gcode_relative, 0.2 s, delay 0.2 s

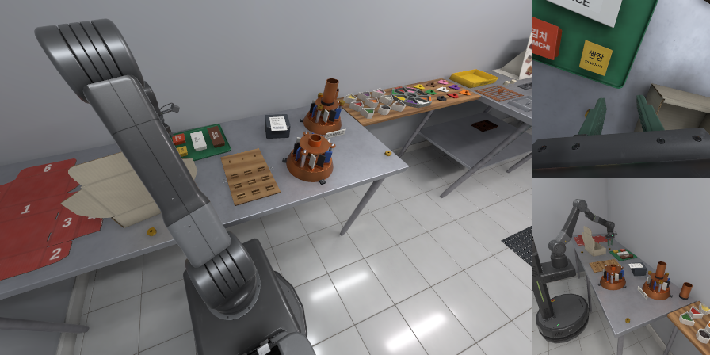R 633 65 104, 0 0 -100, -92 -39 0, 44. Base. Head -26 49. Camera -98 -33 636, 58 -28 -76, -43 -90 0

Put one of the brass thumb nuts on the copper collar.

G91 G1 X15.2 Y33.6 Z-17.9 A0.2 B0.0 C1.7 S43.5
